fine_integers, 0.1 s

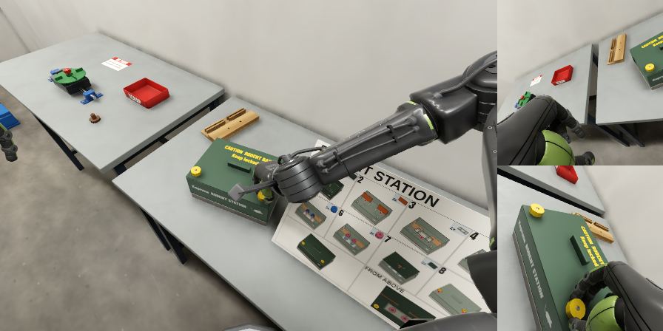R 427 -121 116, 1 0 -100, 100 7 1, 16, tips 12 31 123, 25 62 124, 6 61 123, -10 40 63, -21 39 57. L 433 331 334, 0 1 -100, -94 34 0, 11, tips 15 -29 124, 15 -65 126, 6 -44 74, -10 -40 66, -21 -39 59. Base. Camera 98 -15 628, 64 -13 -76, -20 -98 0
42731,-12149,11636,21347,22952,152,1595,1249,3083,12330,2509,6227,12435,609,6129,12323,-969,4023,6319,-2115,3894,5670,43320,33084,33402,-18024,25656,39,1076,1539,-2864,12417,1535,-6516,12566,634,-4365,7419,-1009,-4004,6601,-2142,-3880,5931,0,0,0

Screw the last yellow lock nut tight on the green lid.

42946,-11948,11750,21743,22576,133,95,2296,7874,9382,1929,3684,11286,461,3983,11224,-971,4023,6082,-2014,4004,5466,43336,33103,33384,-18023,25655,39,1038,1535,-2838,12415,1513,-6528,12567,627,-4349,7406,-1016,-4005,6584,-2067,-3891,5848,6,-2,4
